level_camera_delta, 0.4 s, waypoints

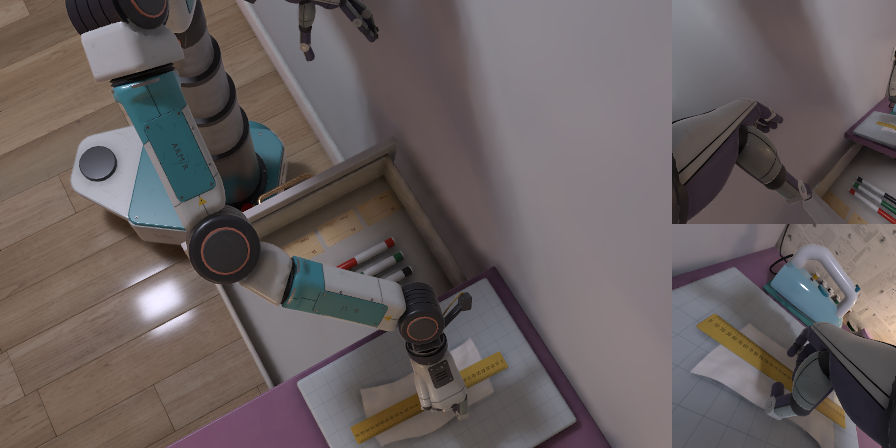R 180 1335 162, -2 100 -1, 44 0 -90, 24, tips 17 18 106, 16 78 106, 6 36 86, -9 31 78, -18 32 69. L 7 1132 715, 33 77 -55, -94 32 -12, 93, tips 15 10 122, 21 -103 119, 4 -105 123, -13 -106 119, -28 -102 98. Camera 2108, 0 95 33, 100 0 0

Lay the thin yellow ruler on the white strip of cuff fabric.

R472461525484500484518t499487514i498512516m500500500r500500500l500500501 L500500500
